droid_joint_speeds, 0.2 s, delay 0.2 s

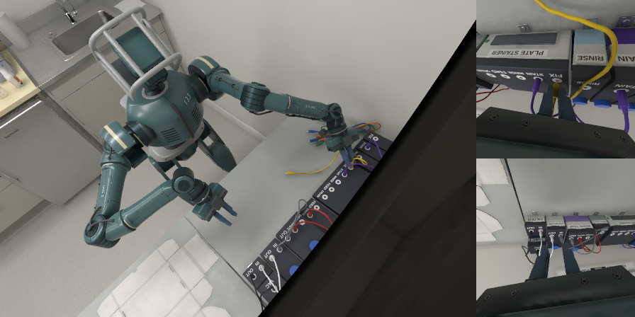R joints 86 44 -74 117 -115 84 -125, 505 -127 241, 55 15 -82, -27 96 0, 25. L joints 107 -9 131 79 116 57 76, 650 351 130, 67 -22 -71, 31 95 0, 11. Torso joints 337. Base. Camera 842 -210 1039, -50 27 -82, 69 70 -19

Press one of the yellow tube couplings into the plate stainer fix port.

[0.00, -0.02, 0.00, -0.04, 0.00, 0.00, -0.01, 0.77, -0.16, 0.06, 0.02, -0.17, -0.09, -0.07, 0.08, 1.00, -0.004, 0.000, 0.000, 0.00]
